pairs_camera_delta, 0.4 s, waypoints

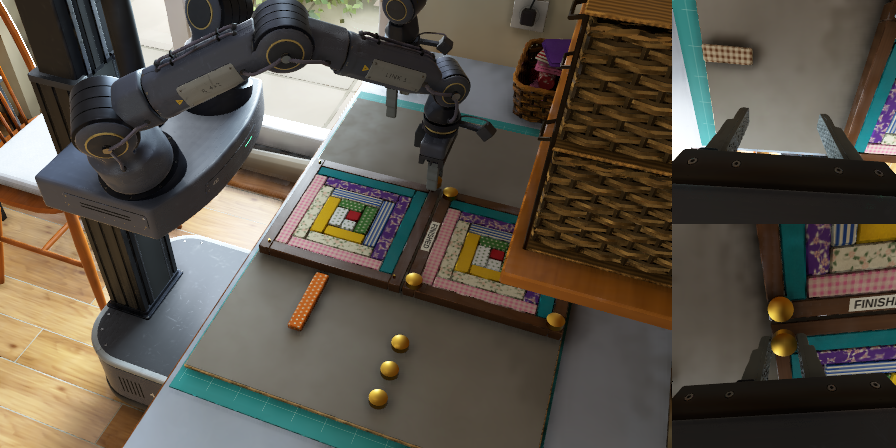R 196 -91 1379, 1 71 70, -37 65 -66, 29. L 132 -262 1471, 1 71 70, -37 65 -66, 79. Camera 1716, -1 -71 -70

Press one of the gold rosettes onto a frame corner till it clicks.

R: position x=-2 y=+9 z=+10 rotation rx=+0.1 ry=+0.0 rz=+0.0 grip=-29 | L: position x=+0 y=+0 z=+0 rotation rx=+0.0 ry=+0.1 rz=-0.1
